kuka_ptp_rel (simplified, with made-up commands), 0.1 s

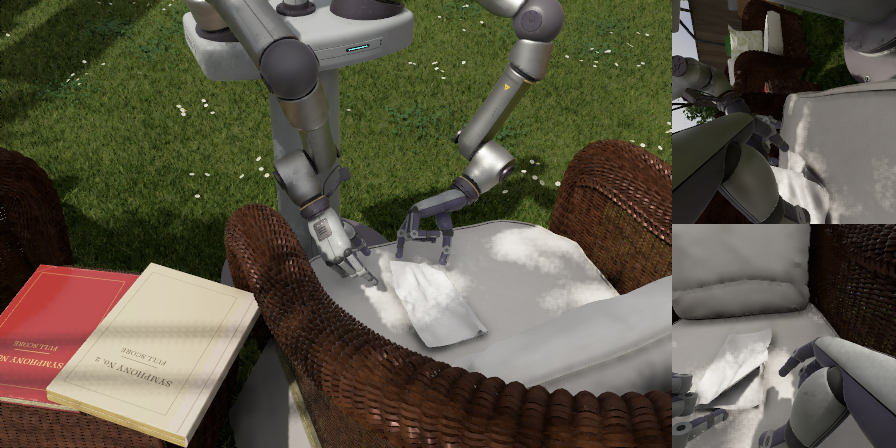R joints -4 105 104 1 -72 29, 422 -20 424, 16 59 -79, 94 -34 -7, 44, tips 16 6 137, 27 96 138, 6 36 99, -11 31 88. L joints 32 94 96 -97 -40 -75, 437 101 428, 58 -44 -68, 51 85 -11, 45, tips 17 -5 137, 27 -98 139, 5 -36 96, -11 -30 85. Camera 1296 -434 1307, -73 29 -62, 37 93 -1

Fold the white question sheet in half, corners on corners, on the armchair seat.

R: GRIP(44.4)
L: PTP_REL {A1 0.13, A2 0.38, A3 -0.63, A4 -0.79, A5 0.06, A6 0.09}
L: GRIP(45.6)
